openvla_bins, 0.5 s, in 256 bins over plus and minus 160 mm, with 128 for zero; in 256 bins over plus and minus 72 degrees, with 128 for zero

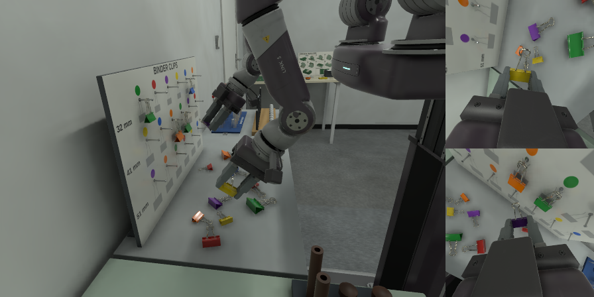R -39 -80 783, -60 77 22, -53 -58 61, 32. L 16 88 576, -55 68 48, 83 53 19, 41. Base. Camera 425, -5 -92 -39

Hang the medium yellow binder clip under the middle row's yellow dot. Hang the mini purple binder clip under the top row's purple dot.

104 89 75 97 157 187 1 86 101 133 183 75 120 0 128 128 128
